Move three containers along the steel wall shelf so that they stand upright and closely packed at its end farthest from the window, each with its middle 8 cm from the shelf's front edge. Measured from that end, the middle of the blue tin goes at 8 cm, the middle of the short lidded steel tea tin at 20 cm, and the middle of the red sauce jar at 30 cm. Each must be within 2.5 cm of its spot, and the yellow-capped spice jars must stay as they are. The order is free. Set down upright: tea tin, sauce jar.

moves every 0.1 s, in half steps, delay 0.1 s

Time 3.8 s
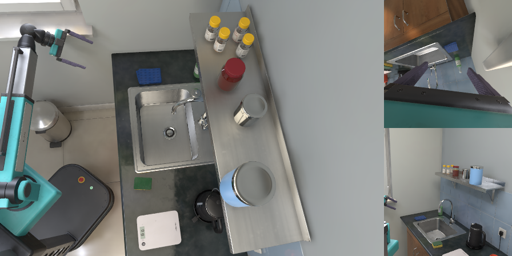C570 R402816448584554498522469592128e344781424

hold
R500494500
R500480500e500480500
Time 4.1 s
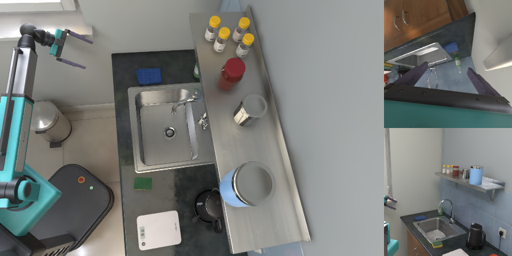C570 R402816448584554498522469592128e344780424

R500464500e500464500
R500454500e500454500
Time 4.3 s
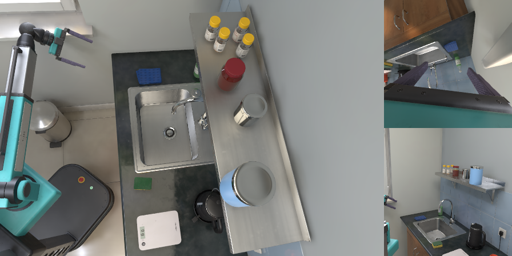C570 R402812448584554498522469592128e344779424

R500452500e500452500
R500456500e500456500
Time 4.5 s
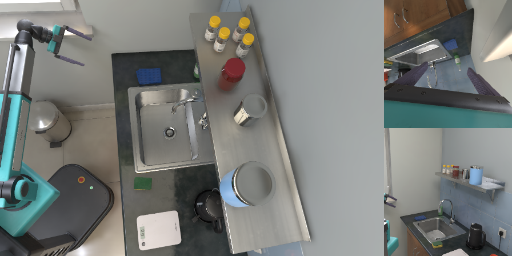C570 R402807448584554498522469592128e344774424

R500470500e500470500
Re499486498
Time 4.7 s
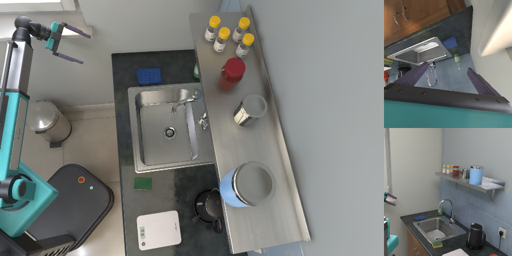C570 R402804448584554498522469592128e344769424

hold
hold
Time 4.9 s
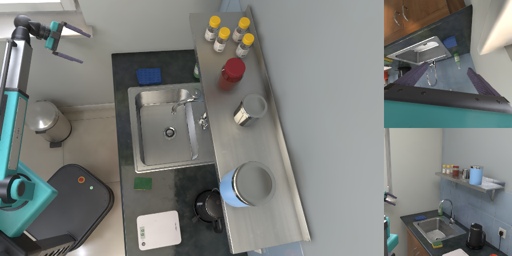C570 R402802448584554498522469593128e344767424

hold
hold
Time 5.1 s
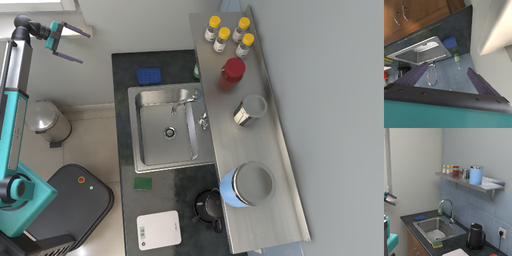C570 R402802448584554498522469593128e343767424

R519486489505504502500
R541474477510510505500
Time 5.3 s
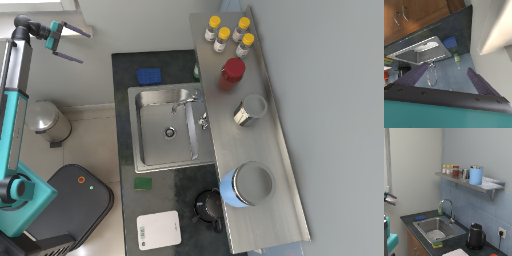C570 R402802448584554498522469592128e343767424

R563460463517516507500
R575452455521518505500
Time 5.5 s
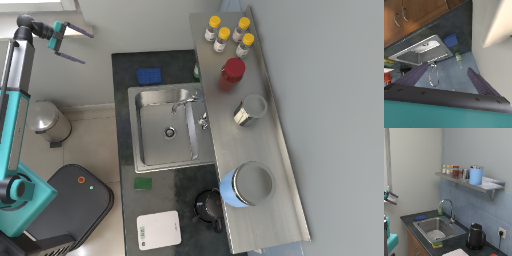C570 R408799445583556497527465590128e348764423

R581450446522520507500
R582448444522520507500
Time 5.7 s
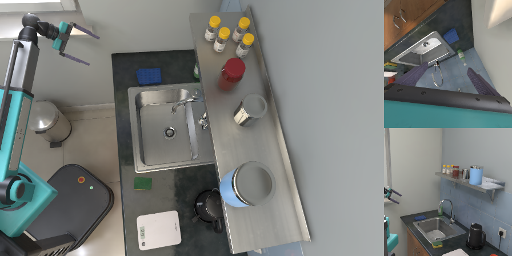C570 R416794440581558496534458584128e355758419

R582448444523520507500
R580450443523520505500
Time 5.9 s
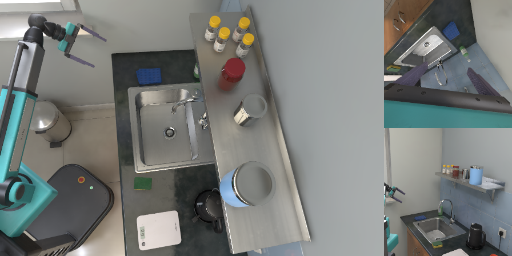C570 R425788434579561495542453578128e364752414

R579450441523522505500
R578450439523522505500
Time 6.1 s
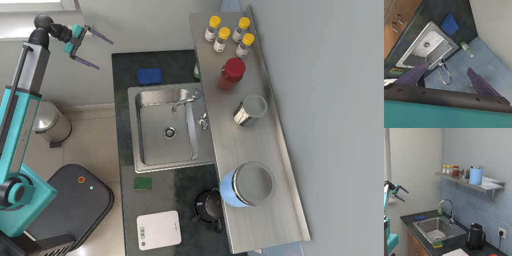C570 R433783427577563494548447570128e373746409

R575452436523522505500
R574452434523520505500
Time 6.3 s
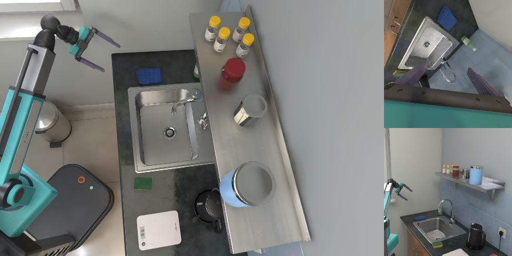C570 R440779423576565494553444563128e381740404

R574452432524522502500
R573452430524522502500
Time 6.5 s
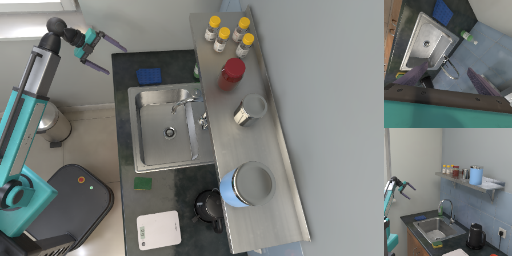C570 R450772414573568494560439551128e389735397

R570454429524522502500
R568452428524522502500
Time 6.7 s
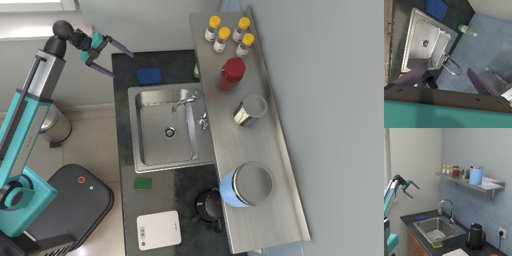C570 R458767406572569494565436540128e396730391

R567452426524520502500
R565452424524520502500
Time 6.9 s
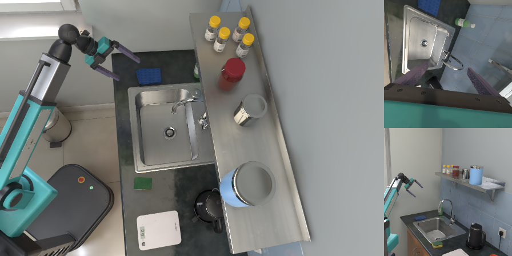C570 R465762399571571495569433529128e403725384

R564452423523522500500
R562452421523522500500
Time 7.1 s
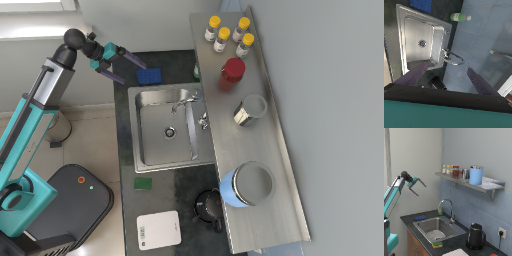C570 R472757390569572496571432518128e410720376

R561454419523522500500
R558452418525522500500
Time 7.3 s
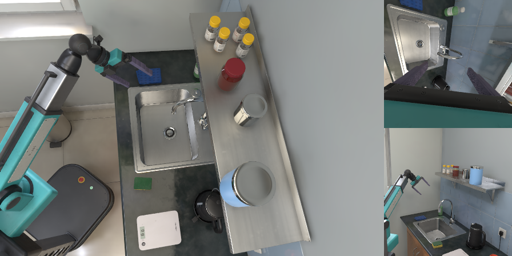C570 R478752382569573497573431506128e416715368

R558452416525522498500
R556452417525522498500
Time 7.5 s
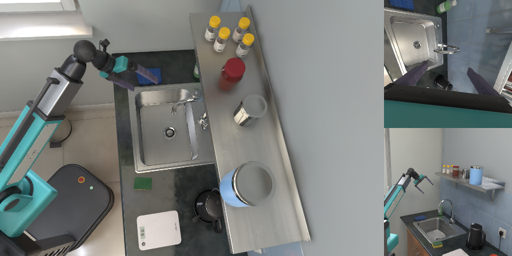C570 R483748375568573498573431496128e422710360

R554450418525522498500
R553450416525522498500
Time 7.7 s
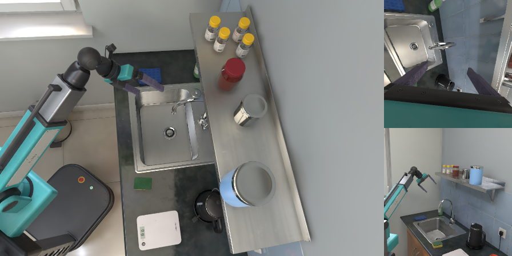C570 R491742364569573500571433481128e427706352

R550450413525522498500
R548448413525520498500
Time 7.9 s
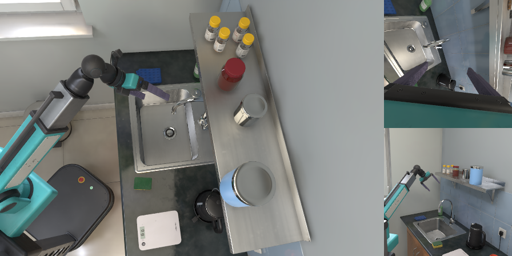C570 R496737355569572501569435469128e431702343

R548448413526520495500
R547448411526522495500
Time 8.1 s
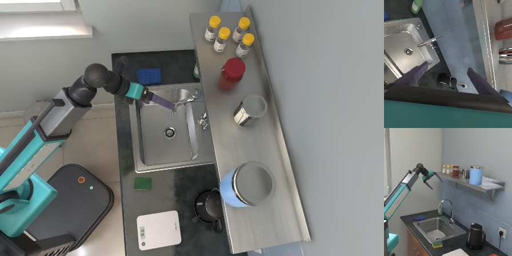C570 R502731346570572503566438458128e436697335

R546450412526522495500
R544448413526520495500
